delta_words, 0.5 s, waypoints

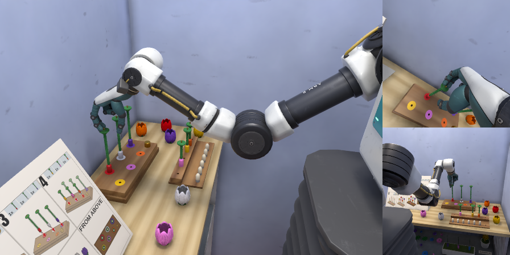R -221 399 724, -5 100 1, -97 -5 23, 38, tips 15 19 125, 24 73 124, 6 73 124, -10 41 66, -21 39 59. Base. Camera 597, 1 48 88, 100 -3 0

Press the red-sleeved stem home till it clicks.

R up 7 away 1 tipnear 1 tipright 3 open 1t500500500i500502501m500501501r500500500l500500500 B500500500
